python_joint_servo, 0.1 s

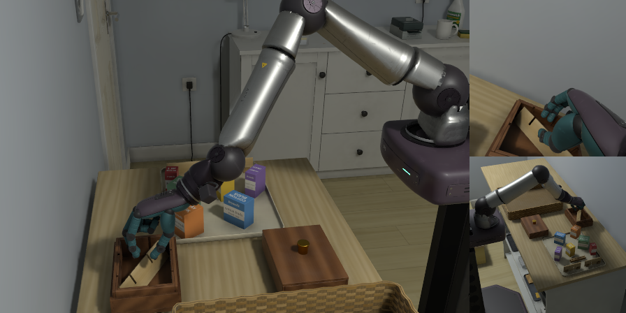R joints 10 61 33 87 -134 28 132, 714 146 91, 26 17 -95, 96 -14 24, 19, tips 15 30 124, 23 64 125, 6 64 126, -10 40 66, -21 39 59. Torso joints 723. Base. Camera 681 1018 725, -15 -88 -45, -99 16 0
arm.servo_j([0.171, 1.065, 0.580, 1.525, -2.346, 0.494, 2.297])
arm.gripper.move(0.019)
arm.move_thumb(0.015, 0.030, 0.124)
arm.move_index(0.023, 0.064, 0.125)
arm.move_middle(0.006, 0.064, 0.126)
arm.move_ring(-0.010, 0.040, 0.066)
arm.move_little(-0.021, 0.039, 0.059)
torso.move(0.723)
base.move(0.000, 0.000, 0.000)

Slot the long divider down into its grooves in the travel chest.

arm.servo_j([0.025, 1.034, 0.480, 1.439, -1.892, 0.586, 2.052])
arm.move_middle(0.006, 0.064, 0.125)
